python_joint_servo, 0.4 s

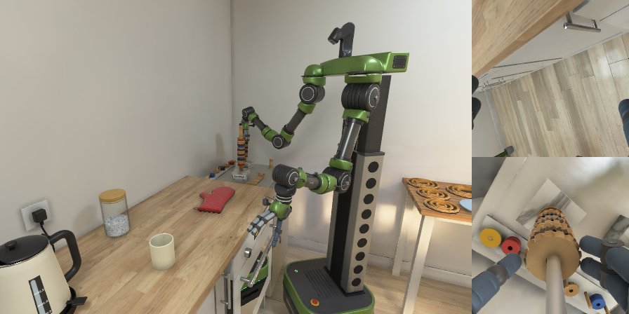R joints 53 26 101 -17 -91 -156, 396 -682 1088, 2 1 -100, -14 99 1, 55, tips 0 -36 145, 12 35 147, -12 36 147. L joints 26 14 99 0 -110 0, 583 463 982, 61 29 -74, -66 -32 -68, 126, tips 0 75 145, 12 -74 147, -12 -74 147. Torso joints 713. Base. Camera 826 1223 1513, -18 -94 -28, -98 19 -1
right.servo_j([0.920, 0.457, 1.768, -0.303, -1.592, -2.728])
right.gripper.move(0.055)
right.move_thumb(0.000, -0.036, 0.145)
right.move_index(0.012, 0.035, 0.147)
right.move_middle(-0.012, 0.036, 0.147)
left.servo_j([0.454, 0.241, 1.721, 0.004, -1.916, -0.002])
left.gripper.move(0.126)
left.move_thumb(0.000, 0.075, 0.145)
left.move_index(0.012, -0.074, 0.147)
left.move_middle(-0.012, -0.074, 0.147)
torso.move(0.713)
base.move(0.000, 0.000, 0.000)

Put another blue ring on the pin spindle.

right.servo_j([0.833, 0.499, 1.809, -0.346, -1.688, -2.704])
left.servo_j([0.454, 0.243, 1.717, 0.003, -1.914, -0.002])
